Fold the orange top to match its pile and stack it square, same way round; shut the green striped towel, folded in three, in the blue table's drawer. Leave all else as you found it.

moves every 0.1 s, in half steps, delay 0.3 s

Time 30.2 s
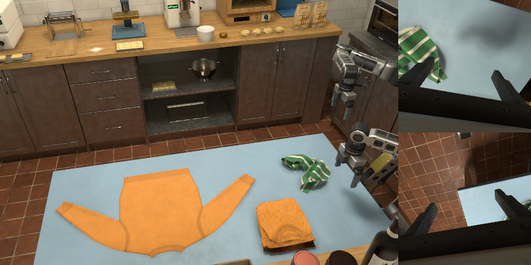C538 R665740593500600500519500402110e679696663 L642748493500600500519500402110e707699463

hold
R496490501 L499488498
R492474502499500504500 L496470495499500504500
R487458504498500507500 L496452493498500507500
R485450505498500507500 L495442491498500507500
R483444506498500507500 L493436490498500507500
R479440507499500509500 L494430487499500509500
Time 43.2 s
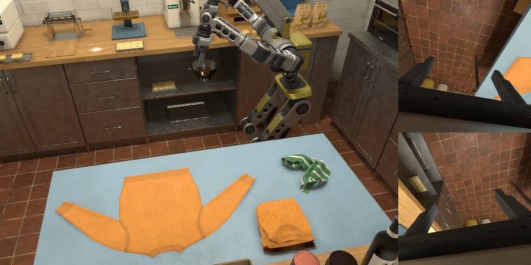C538 R506689748476597495519500402110e546668810 L492689634476597495520500402110e566673623

B554500501
B558500500
B561500500
B564500501
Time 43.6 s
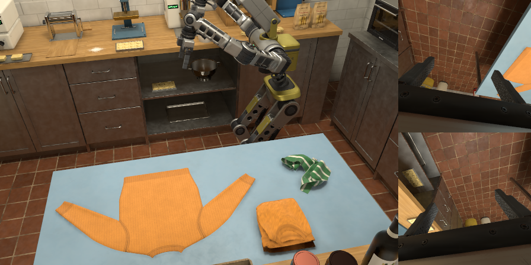C538 R487689745476597495519500402110e527668806 L473689630476597495520500402110e547673619

B566500501
B569500501
B570500501
B571500501
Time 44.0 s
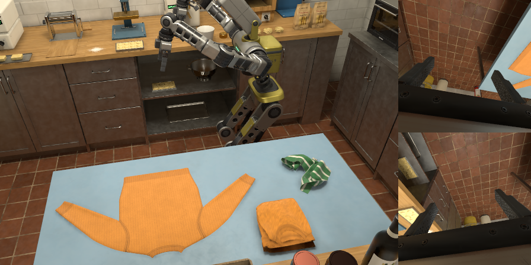C538 R460689739476597495520500402110e500668801 L447689625476597495520500402110e520673613

B572500501
B572500500
B571500500
B570500501
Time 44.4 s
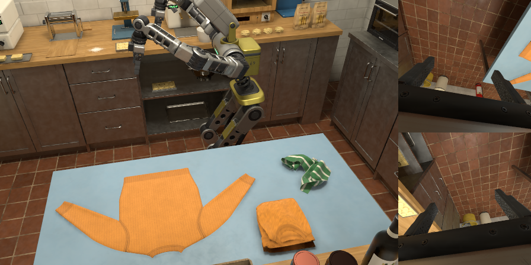C538 R429689733476597495520500402110e469668794 L417689618476597495520500402110e490673607

B569500501
B567500501
B564500501
B561500501
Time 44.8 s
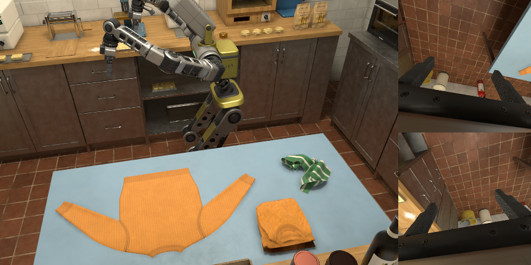C538 R398689726476597495520500402110e438668788 L386689612476597495520500402110e459673601

B557500500
B553500500
B549500501
B545500501
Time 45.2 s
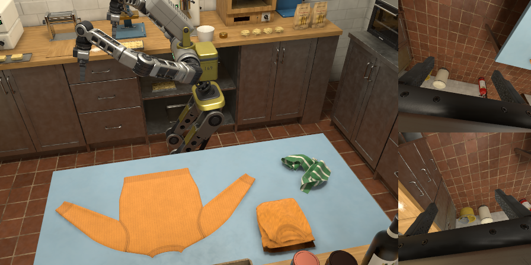C538 R373689721476597495520500402110e410668782 L361689606476597495521500402110e431673595

B540500500
B534500500
B528500500
B523500500
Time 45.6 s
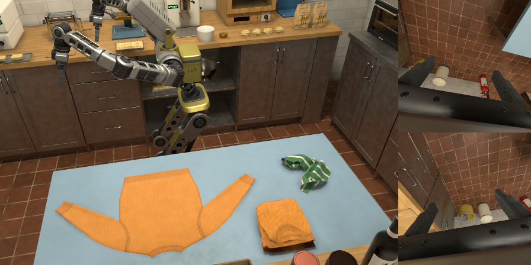C538 R348689715476597495521500402110e388668777 L336689601476597495521500402110e410673590

B517500500
B511500501
hold
B501500503
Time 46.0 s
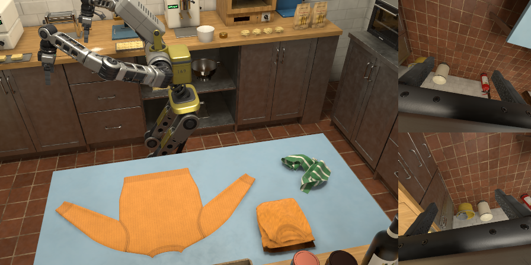C538 R335689713476597495520500402110e375668775 L323689598476597495521500402110e397673588

B502500508
B504500515
B506501521
R499500498 L501500497 B507501528
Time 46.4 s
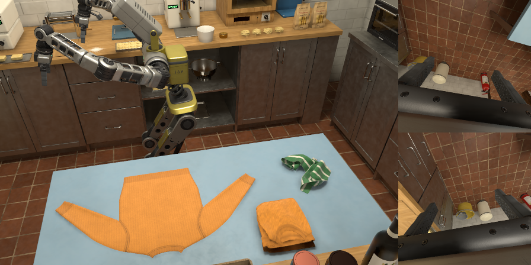C538 R332689712476597495521500402110e372668774 L321689597476597495521500402110e394673587

B509500535
B510500541
B512500547
B513501552
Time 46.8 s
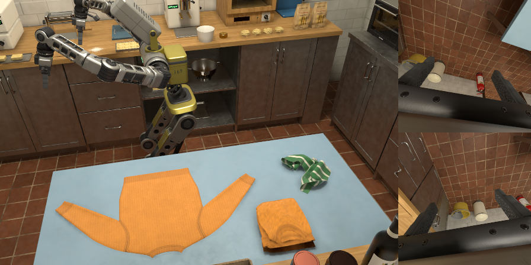C538 R329689704476597493527500404110e364668768 L325689588476597493527500404110e399673583

B514501557
R499500498 L501500497 B515501562
B517501566
B518501570
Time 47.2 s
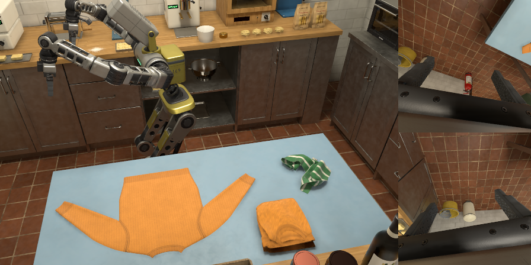C538 R323689688477597490538500408110e348668754 L333689573477597490539500408110e409673576

B518501574
R502500499 B518501577
B519501579
B520502580
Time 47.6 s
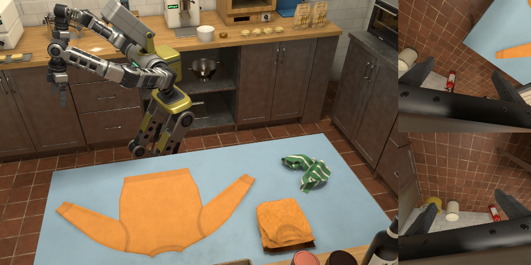C538 R318689662479597486556500417110e329668730 L350689551480597486556500417110e425673568

L500502500 B521502581
B521502583
B520501583
B520501582
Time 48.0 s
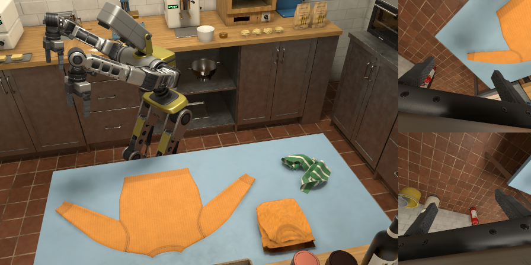C538 R320689625484597481576500435110e314668698 L381689527484597481576500435110e446673563

B520502581
B520502580
L502500499 B519501578
B518501575
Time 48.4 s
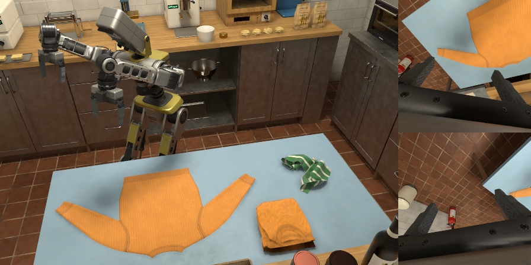C538 R329690595489597478589500453110e306668660 L410689513489597478589500454110e468673564

B518501572
B517501569
B516501565
B515501560
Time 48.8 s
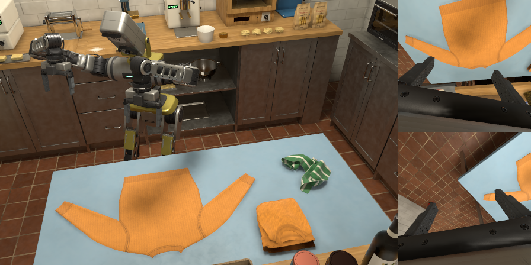C538 R349689563495597476598500479110e308668625 L449689507495597476598500480110e488673570

B513501554
L497500499 B512501549
B511500544
R498500501 B509500538
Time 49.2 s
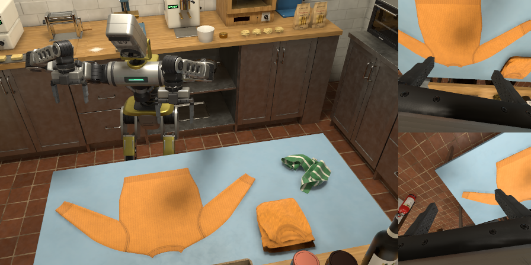C538 R369689544500597475600500499110e316668596 L478689508500597475600500500110e504673578

B508500532
B506500526
B505500519
R498500501 L498500501 B503500512
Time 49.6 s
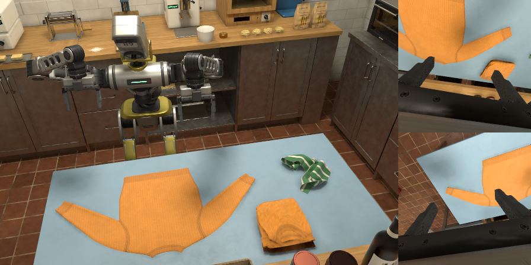C538 R384690533503597476599500513110e325668577 L497689513503597476599500514110e513673586

L497500499
hold
hold
hold
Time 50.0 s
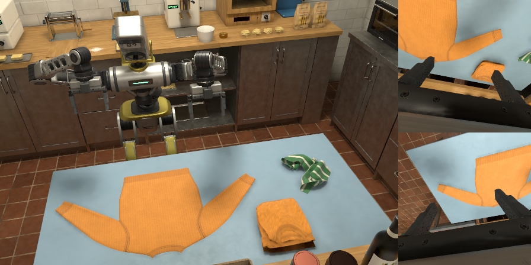C538 R391689529505597476598500519110e330668569 L506689516505597476598500519110e517673589

R500500500 L500500500
hold
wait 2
B505500500
B516500500
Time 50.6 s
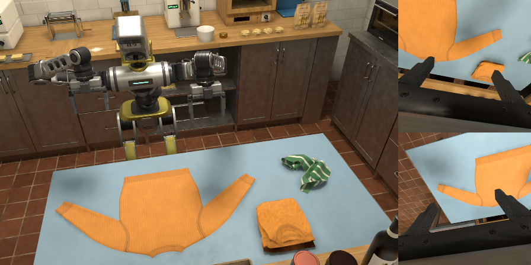C538 R391689529505597476598500519110e330668569 L506689516505597476598500520110e517673589

B529500500
B541500500
B550500500
B557500500
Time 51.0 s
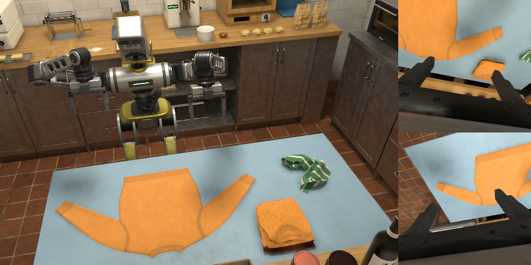C538 R392689525505597475598500519110e330668567 L506689512505597476598500520110e517673586

B561500499
B561500499
B559500500
B554500500
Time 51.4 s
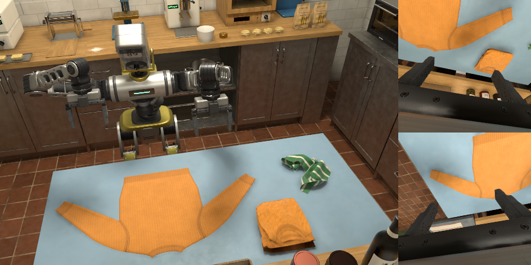C538 R396689502505597476598500519110e334668546 L511689489505597476598500520110e521673566

B547500500
B537500500
B525500500
B513500500
